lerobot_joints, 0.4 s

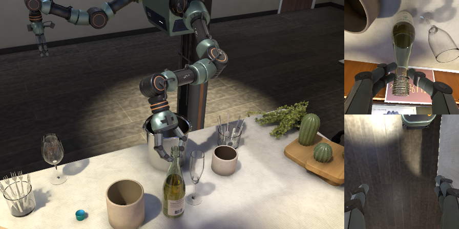R joints 57 0 58 0 -115 -90, 657 -237 1045, 0 0 -100, 0 100 0, 126, tips 0 -75 146, 12 74 147, -12 74 147. L joints 14 63 73 26 -89 -12, 426 766 1015, -4 57 -82, -100 -7 0, 21, tips 0 20 146, 12 -17 147, -12 -19 146. Torso joints 770. Camera 838 1494 1717, -40 -73 -55, -88 47 3
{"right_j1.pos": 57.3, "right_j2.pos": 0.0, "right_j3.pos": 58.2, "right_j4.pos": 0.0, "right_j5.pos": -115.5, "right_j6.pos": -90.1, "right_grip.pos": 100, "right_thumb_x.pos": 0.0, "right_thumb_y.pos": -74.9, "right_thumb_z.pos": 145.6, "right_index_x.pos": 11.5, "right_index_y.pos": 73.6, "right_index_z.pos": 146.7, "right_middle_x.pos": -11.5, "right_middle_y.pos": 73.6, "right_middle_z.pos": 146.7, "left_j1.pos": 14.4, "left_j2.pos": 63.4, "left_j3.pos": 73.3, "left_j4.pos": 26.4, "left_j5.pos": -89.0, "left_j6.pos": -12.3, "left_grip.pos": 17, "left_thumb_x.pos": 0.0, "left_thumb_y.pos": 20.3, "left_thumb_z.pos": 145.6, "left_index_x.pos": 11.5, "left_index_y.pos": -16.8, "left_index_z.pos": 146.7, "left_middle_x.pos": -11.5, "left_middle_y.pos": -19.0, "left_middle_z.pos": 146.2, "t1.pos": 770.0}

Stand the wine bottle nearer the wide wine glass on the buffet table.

{"right_j1.pos": 57.4, "right_j2.pos": 0.0, "right_j3.pos": 58.1, "right_j4.pos": 0.0, "right_j5.pos": -115.5, "right_j6.pos": -90.0, "right_grip.pos": 100, "right_thumb_x.pos": 0.0, "right_thumb_y.pos": -74.9, "right_thumb_z.pos": 145.6, "right_index_x.pos": 11.5, "right_index_y.pos": 73.6, "right_index_z.pos": 146.8, "right_middle_x.pos": -11.5, "right_middle_y.pos": 73.6, "right_middle_z.pos": 146.8, "left_j1.pos": 14.4, "left_j2.pos": 63.4, "left_j3.pos": 73.2, "left_j4.pos": 26.3, "left_j5.pos": -88.9, "left_j6.pos": -12.4, "left_grip.pos": 3, "left_thumb_x.pos": 0.0, "left_thumb_y.pos": -3.9, "left_thumb_z.pos": 134.7, "left_index_x.pos": 11.5, "left_index_y.pos": 1.4, "left_index_z.pos": 138.8, "left_middle_x.pos": -11.5, "left_middle_y.pos": -0.7, "left_middle_z.pos": 139.1, "t1.pos": 770.0}
